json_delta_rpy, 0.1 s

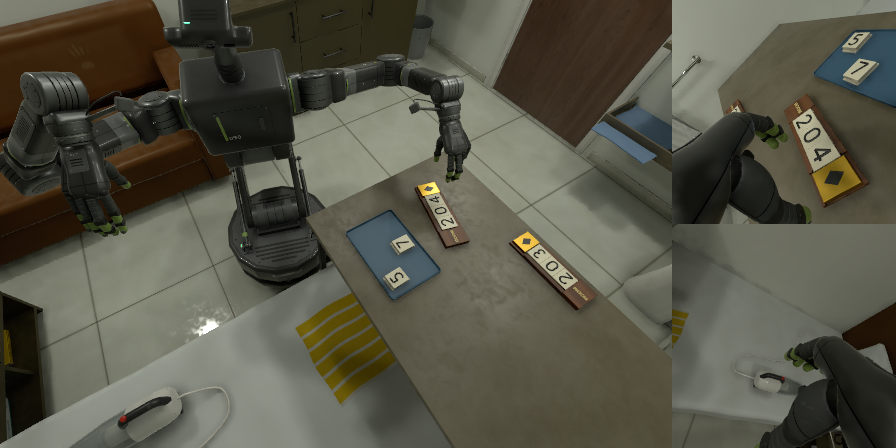R 435 -253 309, 0 0 -100, 100 0 0, 96, tips 15 -12 123, 21 106 124, 4 106 125, -13 107 122, -28 104 102. L 336 563 106, 12 0 -99, -99 -3 -12, 78, tips 15 -1 125, 24 -94 125, 6 -94 125, -10 -40 66, -21 -40 59. Base. Camera 918 94 849, -52 12 -84, 23 97 -1

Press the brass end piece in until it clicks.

{"right": {"position": {"x": 0.6, "y": 0.3, "z": -0.2}}, "left": {"position": {"x": 1.5, "y": 5.3, "z": 9.9}, "rotation": {"roll": 0.0, "pitch": 1.5, "yaw": 0.0}, "grip": 0.83}}
